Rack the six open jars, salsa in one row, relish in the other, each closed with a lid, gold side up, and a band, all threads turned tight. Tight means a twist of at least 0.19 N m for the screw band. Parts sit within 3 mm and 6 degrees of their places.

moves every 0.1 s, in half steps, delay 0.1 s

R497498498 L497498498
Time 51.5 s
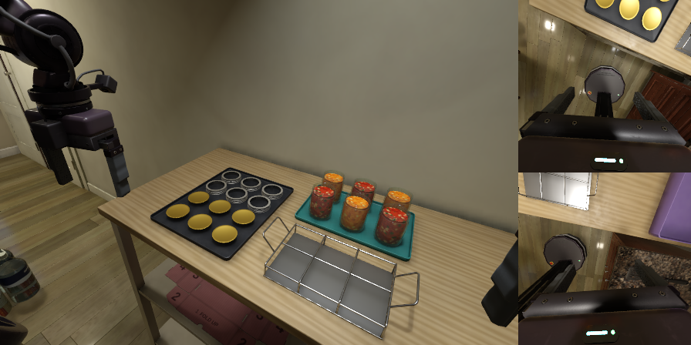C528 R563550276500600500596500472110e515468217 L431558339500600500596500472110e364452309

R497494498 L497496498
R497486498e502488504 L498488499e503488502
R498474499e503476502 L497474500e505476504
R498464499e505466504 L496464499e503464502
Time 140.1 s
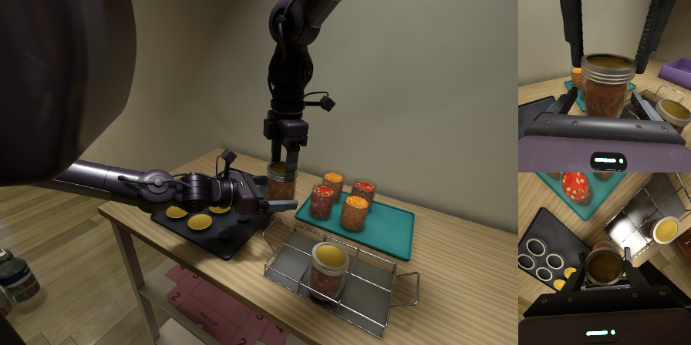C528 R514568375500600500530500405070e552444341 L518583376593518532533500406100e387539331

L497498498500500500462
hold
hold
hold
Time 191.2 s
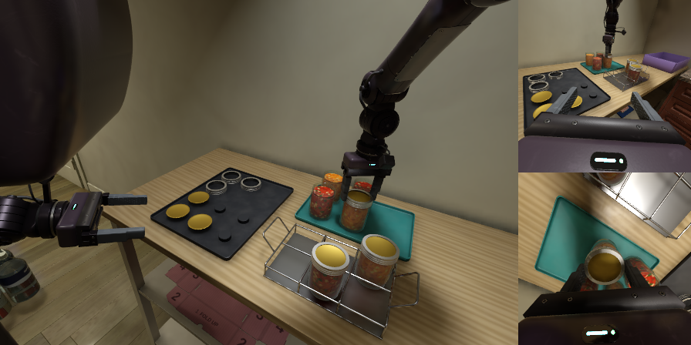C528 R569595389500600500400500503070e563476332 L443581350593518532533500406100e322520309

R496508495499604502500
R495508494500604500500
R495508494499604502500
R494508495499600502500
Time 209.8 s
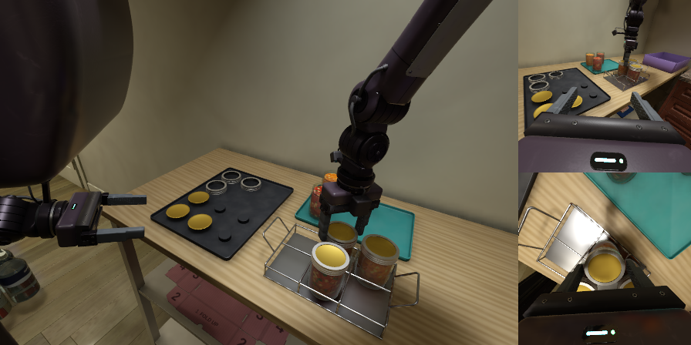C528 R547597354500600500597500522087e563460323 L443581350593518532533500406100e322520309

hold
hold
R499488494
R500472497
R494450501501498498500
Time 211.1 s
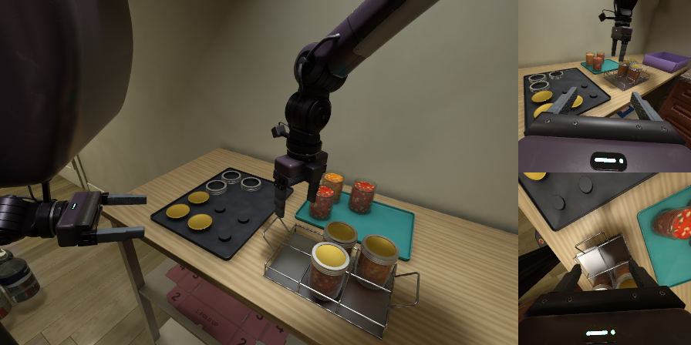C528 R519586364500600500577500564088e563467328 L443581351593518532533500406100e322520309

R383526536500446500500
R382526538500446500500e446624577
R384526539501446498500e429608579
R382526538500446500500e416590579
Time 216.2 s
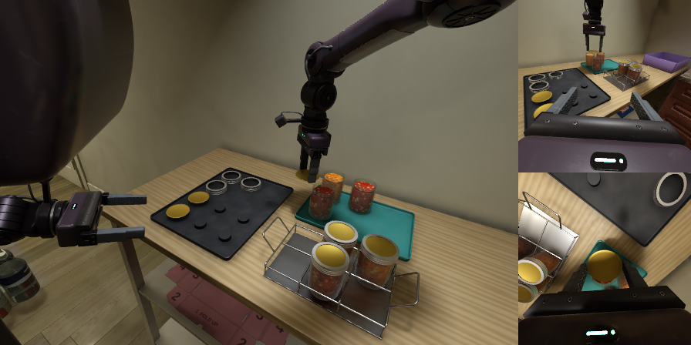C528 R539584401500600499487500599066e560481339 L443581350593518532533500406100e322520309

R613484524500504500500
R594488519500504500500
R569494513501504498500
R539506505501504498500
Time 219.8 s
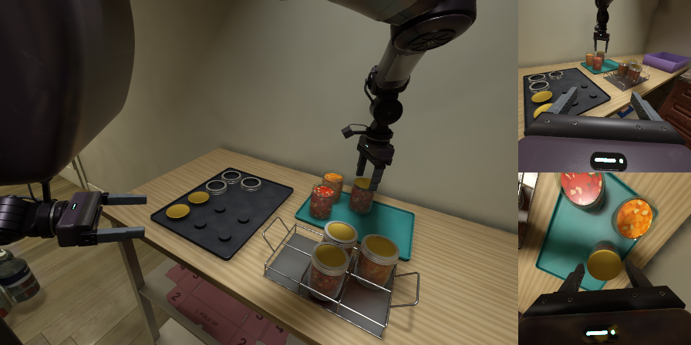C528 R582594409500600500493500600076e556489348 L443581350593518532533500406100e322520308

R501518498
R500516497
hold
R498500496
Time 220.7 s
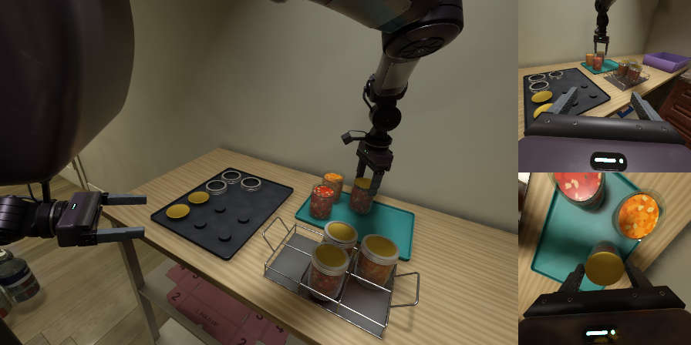C528 R582598409500600500493500600076e554492350 L443581350593518532533500406100e322520308

R500496497
hold
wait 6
R498494496
hold
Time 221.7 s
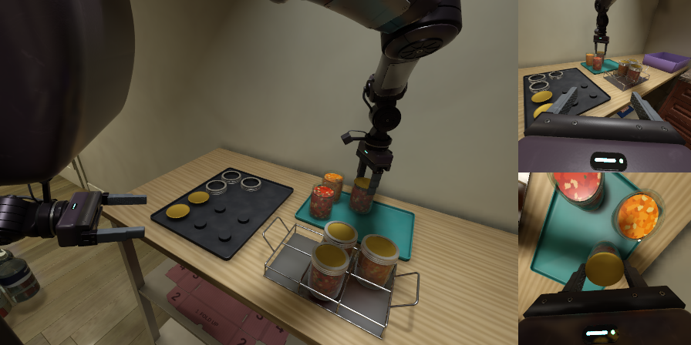C528 R582598409500600500493500600066e554492350 L443581350593518532533500406100e322520308

hold
hold
R498494496501500498510
hold
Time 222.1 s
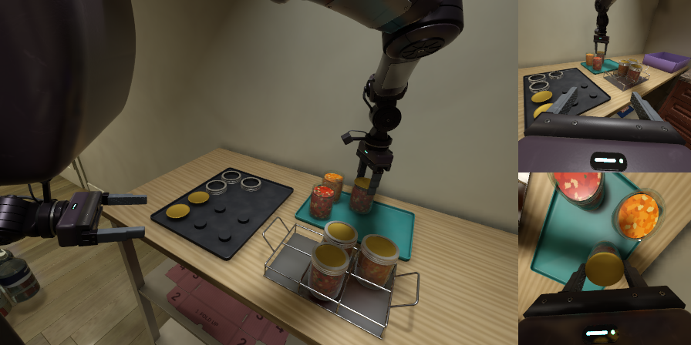C528 R582598409500600500493500600066e554492350 L443581350593518532533500406100e322520308

hold
R497496498
hold
hold
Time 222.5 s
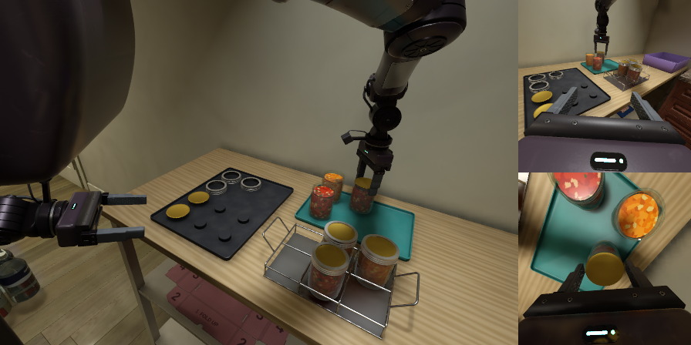C528 R583598409500600500493500600076e554491350 L443581350593518532533500406100e322520308

R497498498500490500500
R498498496500472500500
R498498496500446500500
R498498496500418500500
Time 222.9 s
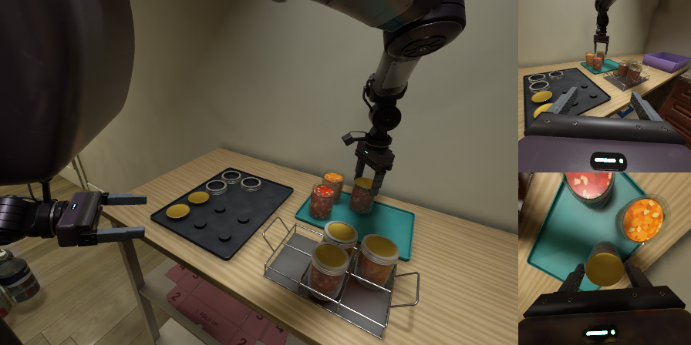C528 R582598408500600500477500597076e554491350 L443581350593518532533500406100e322520308

R497496498500400500500
R497496498500392500500
R498498496500392500500
R500498497500394500500
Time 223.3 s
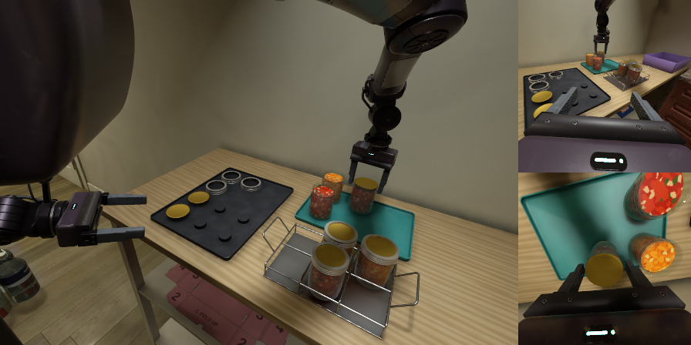C528 R582598409500600500416500554076e554490350 L443581350593518532533500406100e322520308

R498498499500408500500
R497498498502434501500
R498496496502460501500
R498496496500484500500
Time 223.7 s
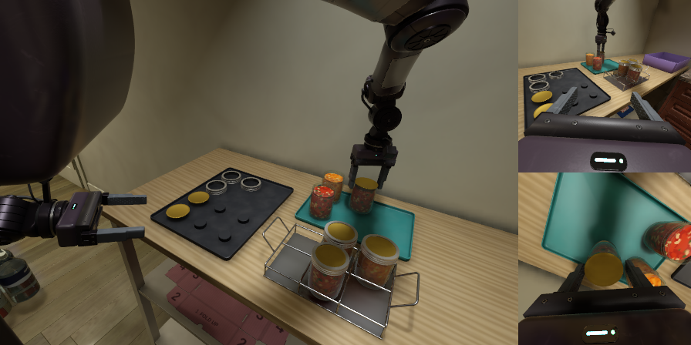C528 R582598408500600500400500497076e554489351 L443581350593518532533500406100e322520308

hold
hold
hold
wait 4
R500500497500500500474
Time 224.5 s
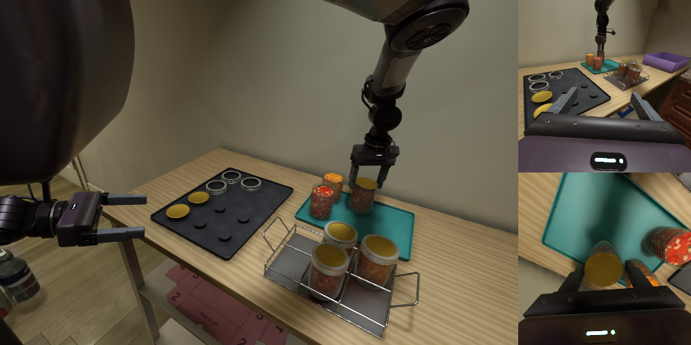C528 R582598408500600500400500493076e554489351 L443581350593518532533500406100e322520308

hold
R497498498
hold
hold
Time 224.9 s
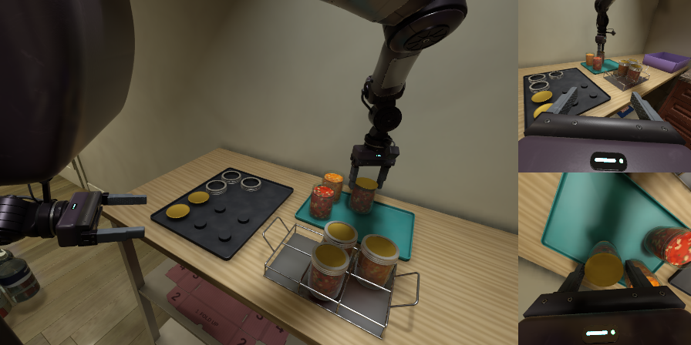C528 R582598409500600500400500493069e554489351 L443581350593518532533500406100e322520308

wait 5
R498496496500500500522
hold
hold
hold
hold
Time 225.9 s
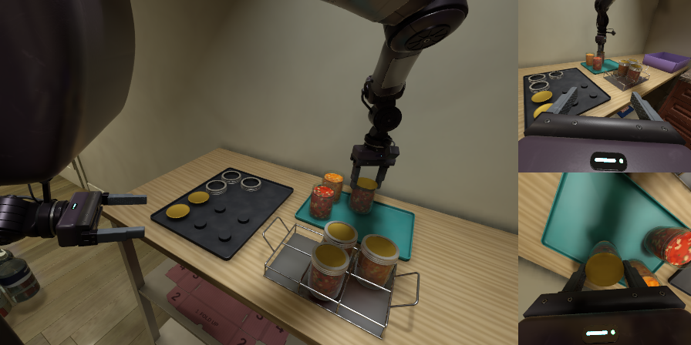C528 R582598409500600500400500493071e554489351 L443581351593518532533500406100e322520308

hold
R497488498
R497472498
R493446499
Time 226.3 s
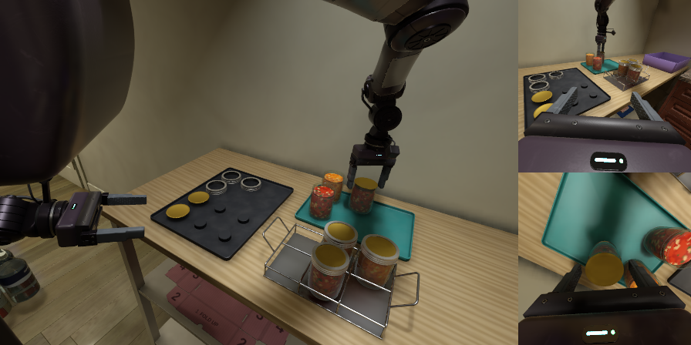C528 R582597408500600500400500493088e554489351 L443581350593518532533500406100e322520308

R482420504501498498500
R453418512500494500500
R419434523500492500500
R392464535500490500500
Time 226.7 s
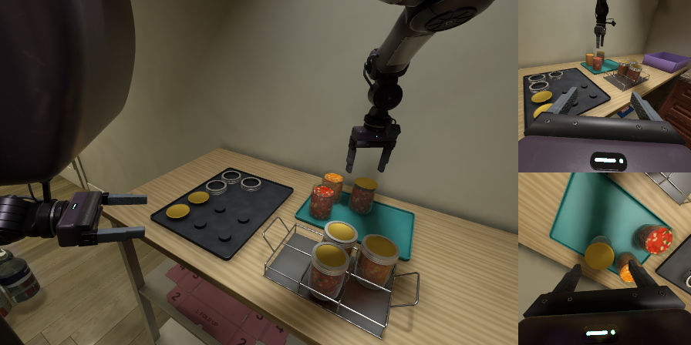C528 R577583410500600500400500491088e558482345 L443581350593518532533500406100e322520308

R381498539500488500500
R378518540500488500500e474512550
R379524538499488502500
R378524540500488500500
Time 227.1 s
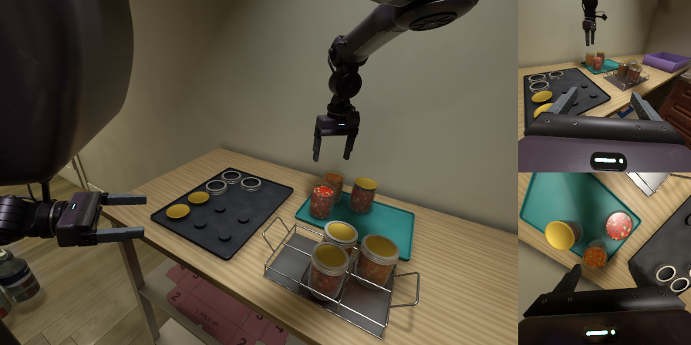C528 R553581419500600500402500482088e555483351 L443581351593518532533500406100e322520309

R381526537500488500500
R381526537500488500500
R379526538500490500500
R379528538502488501500
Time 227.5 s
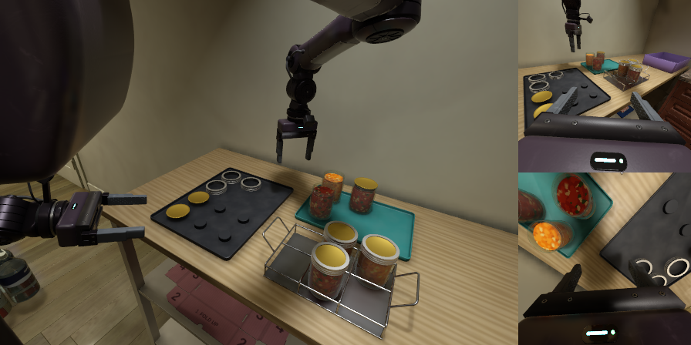C528 R526587429500600499404500473088e545488364 L443581350593518532533500406100e322520309

R382536538502488501500
R400548531500488500500
R426562521500488500500
R456560511503490500500
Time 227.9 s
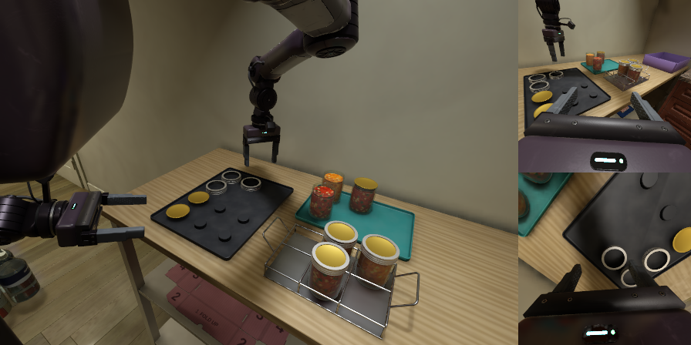C528 R501596438500600499407500465088e528495376 L443581351593518533533500406100e322520308

R482546504503494500500
R498528499500496500500
R500510497
R500500497
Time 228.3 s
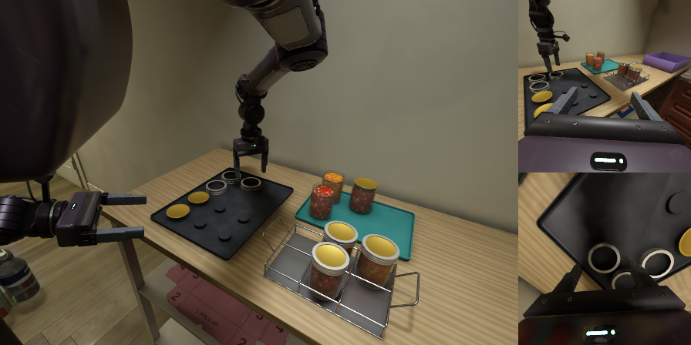C528 R495607440500600499409500459088e518501379 L443581350593518532533500406100e322520308

hold
hold
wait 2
R501498496
hold
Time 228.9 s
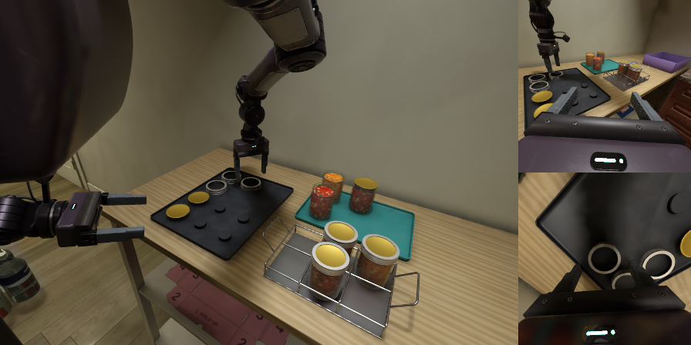C528 R495607440500600499409500459088e518501380 L443581350593518532533500406100e322520308

hold
hold
R500518497
R500538497
R500542497
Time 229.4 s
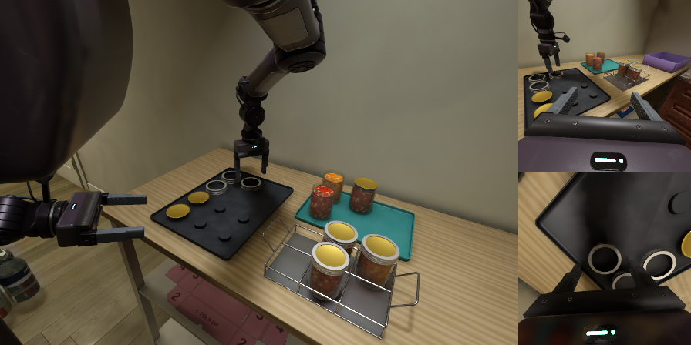C528 R495609440500600499409500459088e517502380 L443581350593518532533500406100e322520308

R500536497
R500522497
hold
hold
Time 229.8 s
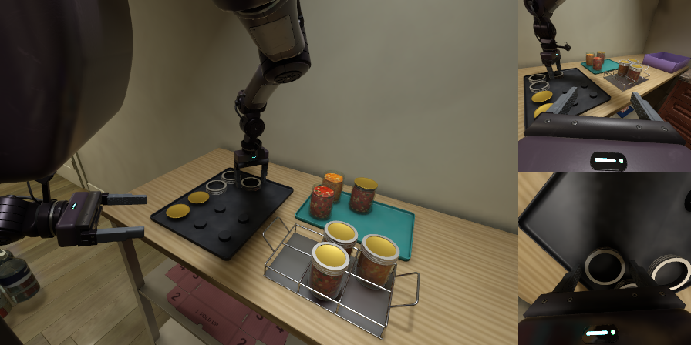C528 R495617440500600499409500459088e511506380 L443581351593518532533500406100e322520308

hold
R500496497502500501476
hold
hold
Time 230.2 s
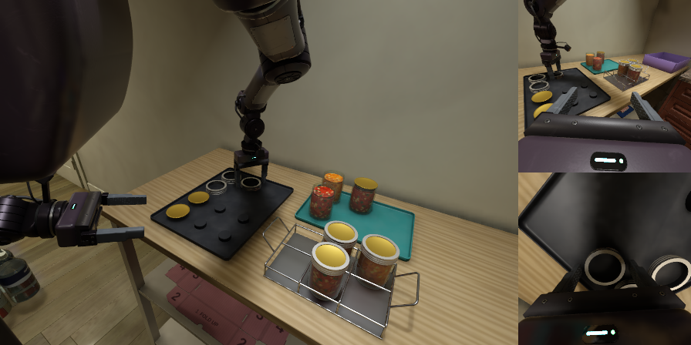C528 R495617440500600500409500459088e511506380 L443581350593518532533500406100e322520308

hold
hold
hold
hold
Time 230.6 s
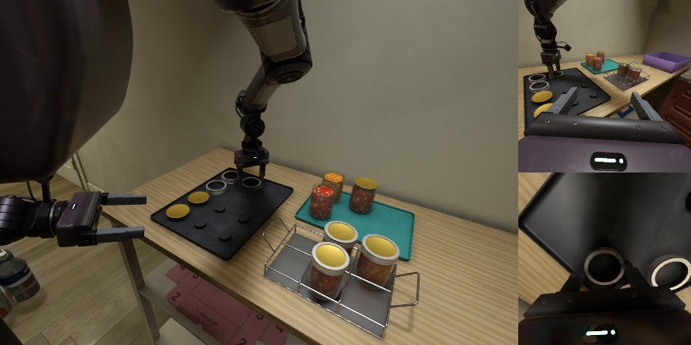C528 R495617440500600500409500459070e512506380 L443581350593518532533500406100e322520308

R501498496500500500492
R501490496
R501476496
R504454495
R512434491500498500500
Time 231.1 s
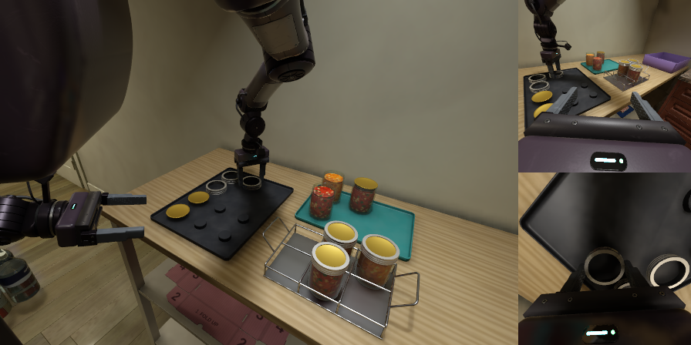C528 R495615440499600500409499459070e514505379 L443581350593518532533500406100e322520308

R528420486500494500500
R553416478498488499500
R580426468498484499500e573450471
R599448463500482500500e573458461
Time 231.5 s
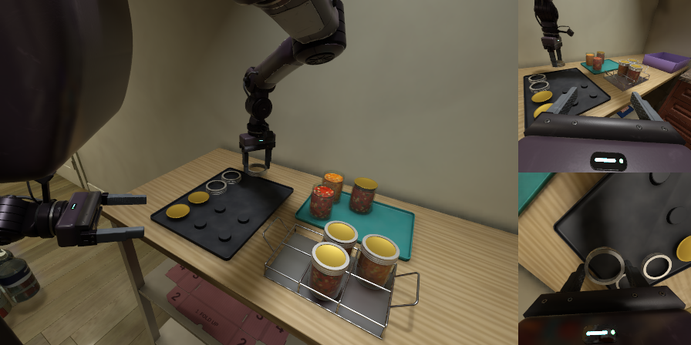C528 R502599437500600500411500455070e528496376 L443581350593518532533500406100e322520308

R610470459499482502500
R614482457499482502500
R614486457500482500500
R613486458501480498500
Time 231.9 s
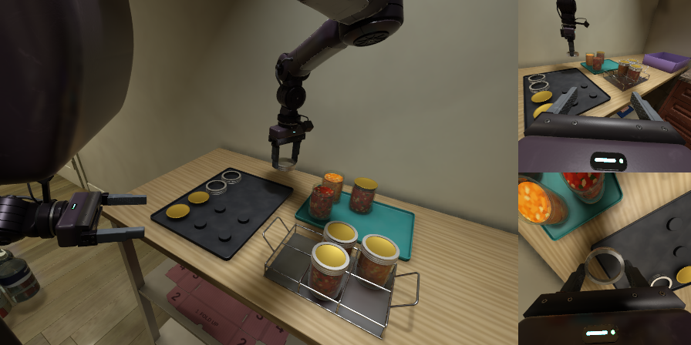C528 R526591429500600500418499443070e544488365 L443581350593518532533500406100e322520309

R613486458500480500500
R614486457500482500500
R614488457501482498500
R613488458501482498500
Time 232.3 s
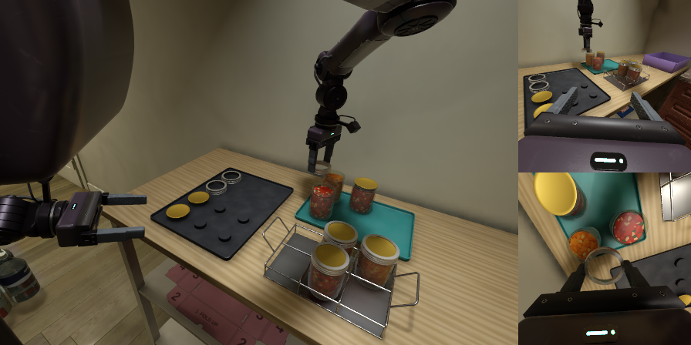C528 R552588420499600500428500431070e553484354 L443581350593518532533500406100e322520308

R606486461498482499500
R594488464498480499500
R573496471500480500500
R546510480500482500500
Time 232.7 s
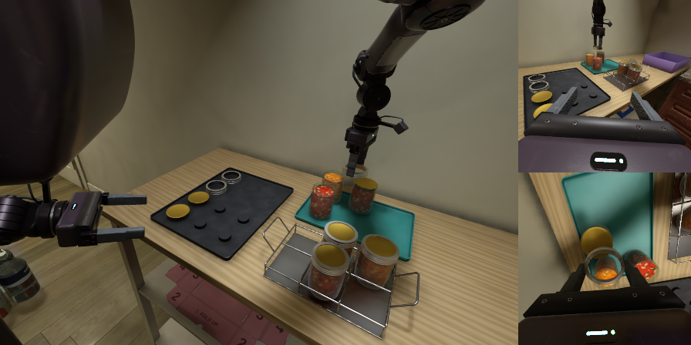C528 R576586411500600500438500421070e557482347 L443581350593518532533500406100e322520308

R523520490501484498500
R506520495501488498500
R501514496500494500500
hold
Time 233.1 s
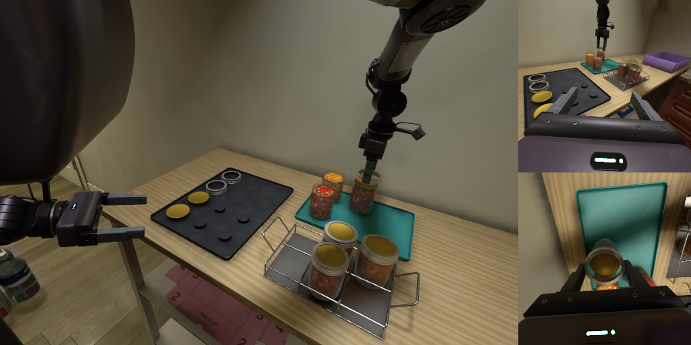C528 R583590408500600500448500414070e556484348 L443581350593518532533500406100e322520308

hold
R497498498
R497498498
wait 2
R497496498
hold
R497498498
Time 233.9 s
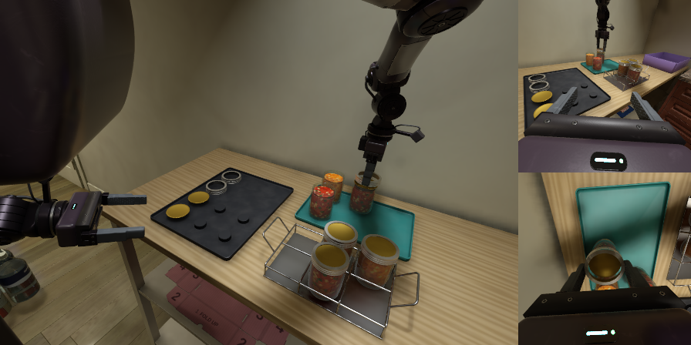C528 R583591409500600500449500414070e556484349 L443581350593518532533500406100e322520308

R497498498
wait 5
R497504498
R497510498
R497512498
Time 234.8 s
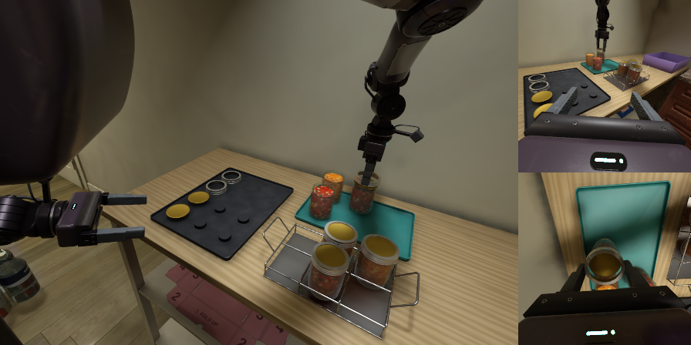C528 R582591409500600500449500414070e556484349 L443581350593518532533500406100e322520308

R497510498
R498510496
R498508496
R500504497
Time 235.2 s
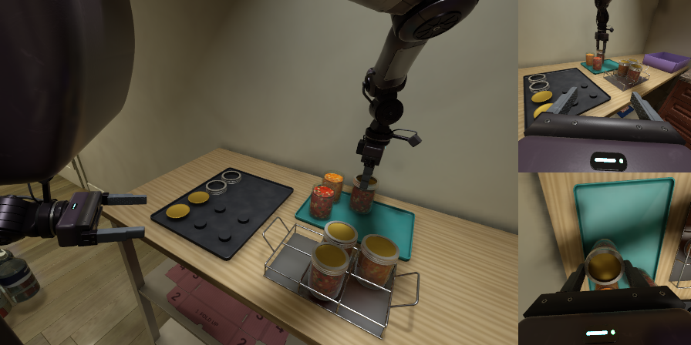C528 R582594409500600500449500414070e555486350 L443581350593518532533500406100e322520308

hold
hold
hold
R498504499501528498500
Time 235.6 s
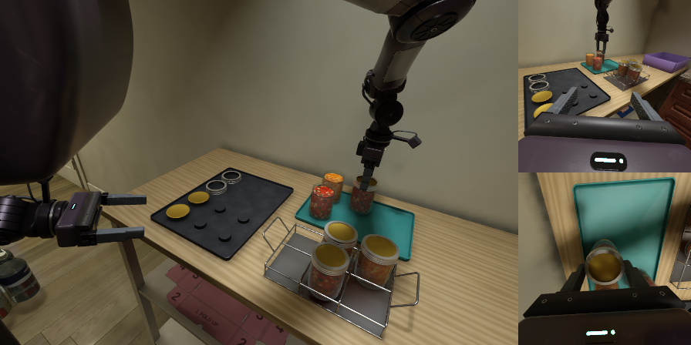C528 R582595409500600500449500414070e555486351 L443581350593518532533500406100e322520309

R498506499501560498500
R498506499500584500500
R497508498500598500500
R497508498500602500500
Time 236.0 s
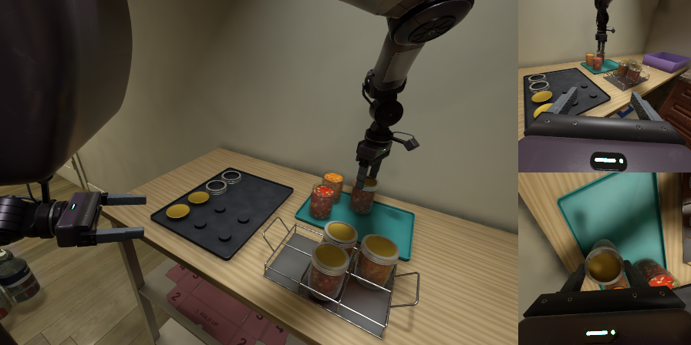C528 R582595409500600500420500440070e555487351 L443581350593518532533500406100e322520309

R498508496500602500500
R497508498500604500500
R495508496500604500500e499504504
R495508496500604500500
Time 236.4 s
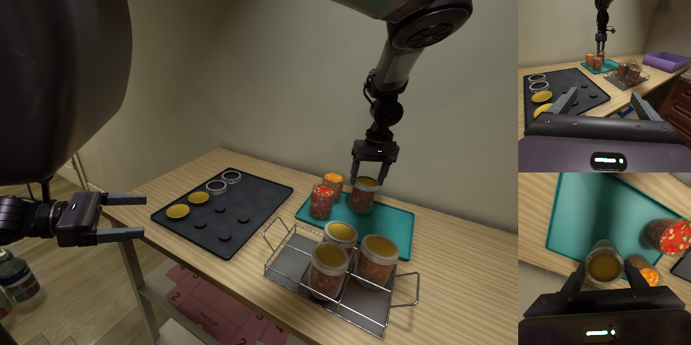C528 R582595409500600500401500515070e555489350 L443581350593518532533500406100e322520309

R495508496500604500500
R495508496500604500500
R495508496499604502500
R494508498499604502500
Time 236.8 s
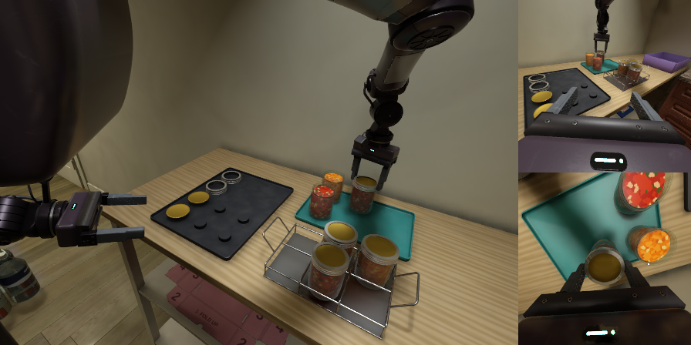C528 R582595409500600500441500581070e555489349 L443581350593518532533500406100e322520309

R494508498500600500500
R494508498500586500500
R494508498499566502500
R494506498499538502500
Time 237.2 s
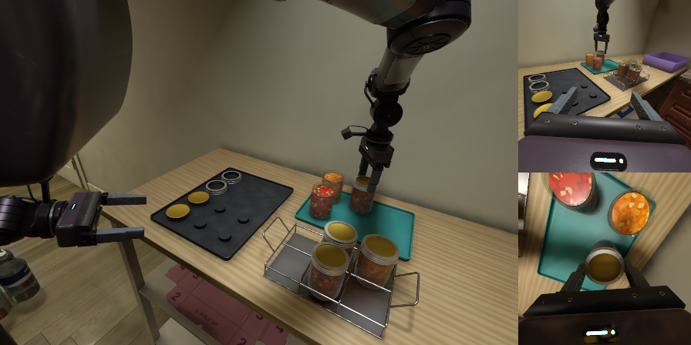C528 R582595409500600500510500599070e555491349 L443581350593518532533500406100e322520309

hold
hold
hold
R496494499
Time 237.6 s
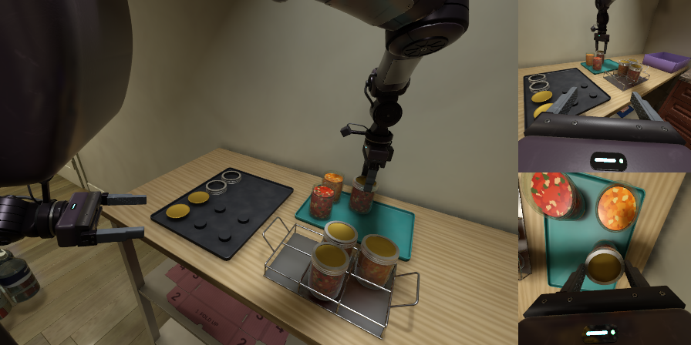C528 R582595409500600500527500596070e555491349 L443581350593518532533500406100e322520309

R496476499
R497440498500490500500
R495408494501478498500
R484392485503460500500
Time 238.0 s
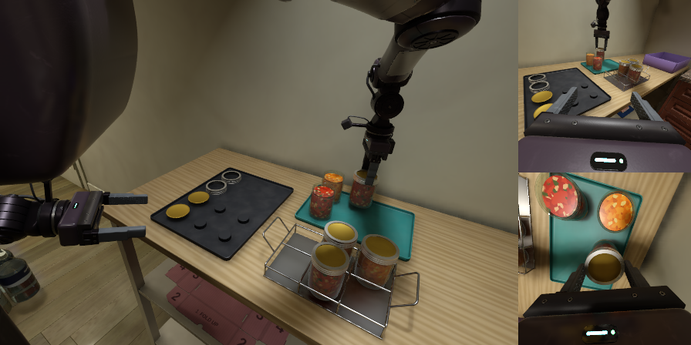C528 R582588409500600499521501598070e556488347 L443581351593518532533499406100e322520308

R470398480502440501500
R457426477500428500500
R447456474500422500500 L503500500
R444478472500420500500 L518500506
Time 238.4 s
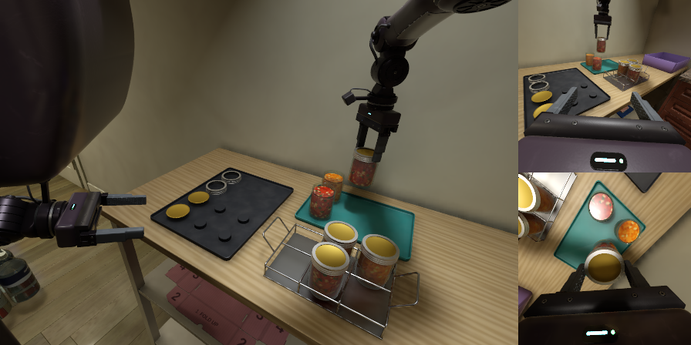C528 R575569405500600500474500596070e561478337 L443581350593518532533500406100e322520308

R444490472499420502500 L537500514
R443496469499418502500 L567500521e543534539
R443496469500418500500 L592502531e565544550
R443496469500420500500 L610502537e582550551
